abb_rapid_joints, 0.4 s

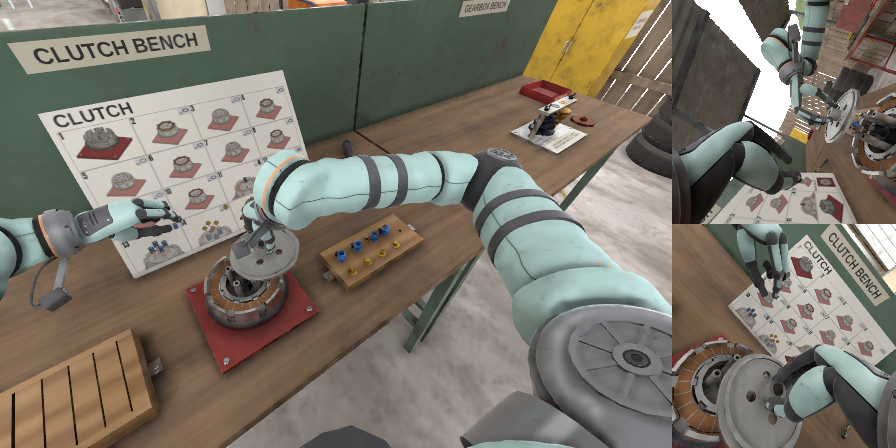R joints 70 54 -57 126 82 -105 105, 460 -107 161, 0 0 -100, 99 16 0, 17, tips 12 23 104, 20 53 106, 5 53 105. L joints 47 31 -23 89 121 -63 -52, 539 22 195, 31 -65 -70, 11 75 -65, 5, tips 13 -27 105, 13 -52 106, 6 -37 62. Torso joints 271. Base. Head -29 41. Camera 118 -41 550, 60 -37 -71, -48 -87 5
T_ROB_R: MoveAbsJ [69.8,54.4,-57.2,125.7,82.0,-105.0,105.3], vmax, fine, tool0;
T_ROB_R: g_MoveTo 16.7;
T_ROB_R: Set_thumb [12.4,23.5,104.3];
T_ROB_R: Set_index [20.5,52.9,106.4];
T_ROB_R: Set_middle [5.1,52.5,104.6];
T_ROB_L: MoveAbsJ [47.2,31.1,-22.9,89.4,121.3,-63.2,-52.5], vmax, fine, tool0;
T_ROB_L: g_MoveTo 4.6;
T_ROB_L: Set_thumb [12.8,-27.1,104.5];
T_ROB_L: Set_index [12.8,-51.9,105.7];
T_ROB_L: Set_middle [5.6,-36.5,62.1];
Set_torso [270.6];
Set_base [0.0,0.0,0.0];
Set_head [-29.2,40.5];

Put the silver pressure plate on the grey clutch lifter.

T_ROB_R: MoveAbsJ [72.7,45.2,-62.4,122.1,79.9,-110.0,114.2], vmax, fine, tool0;
T_ROB_R: g_MoveTo 1.8;
T_ROB_R: Set_thumb [15.2,43.0,97.5];
T_ROB_R: Set_index [17.9,38.8,101.4];
T_ROB_R: Set_middle [4.9,45.9,101.9];
T_ROB_L: g_MoveTo 5.0;
T_ROB_L: Set_thumb [12.8,-27.5,104.6];
T_ROB_L: Set_index [12.5,-52.4,105.6];
T_ROB_L: Set_middle [5.5,-36.5,61.9];
Set_base [0.2,-0.1,0.0];
